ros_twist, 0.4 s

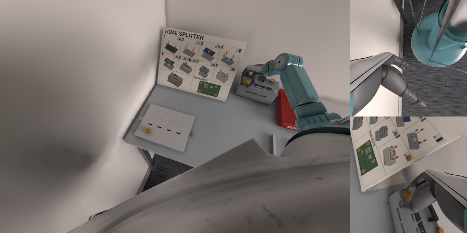R 432 -602 950, 2 1 -100, 99 -17 2, 19, tips 16 25 124, 16 74 126, 7 44 74. L -22 257 644, -71 0 -70, -70 3 71, 96, tips 15 12 123, 21 -106 124, 4 -106 125. Base. Head -26 57. Camera 96 -29 1479, 49 -23 -84, -43 -90 0

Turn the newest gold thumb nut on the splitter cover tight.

right_twist: {linear: {x: -0.001, y: -0.033, z: -0.001}, angular: {x: 0.00, y: 0.00, z: 0.00}}
right_gripper: {position: 0.016}
right_thumb: {thumb_x: 0.000, thumb_y: 0.000, thumb_z: 0.000}
right_index: {index_x: 0.000, index_y: -0.008, index_z: -0.001}
right_middle: {middle_x: 0.000, middle_y: 0.000, middle_z: 0.000}
left_twist: {linear: {x: 0.000, y: 0.000, z: 0.000}, angular: {x: 0.00, y: 0.00, z: 0.00}}
left_gripper: {position: 0.096}
left_thumb: {thumb_x: 0.000, thumb_y: 0.000, thumb_z: 0.000}
left_index: {index_x: 0.000, index_y: 0.000, index_z: 0.000}
left_middle: {middle_x: 0.000, middle_y: 0.000, middle_z: 0.000}
cmd_vel: {linear: {x: 0.000, y: 0.000}, angular: {z: -0.003}}
head: {pan: 0.00, tilt: 0.00}
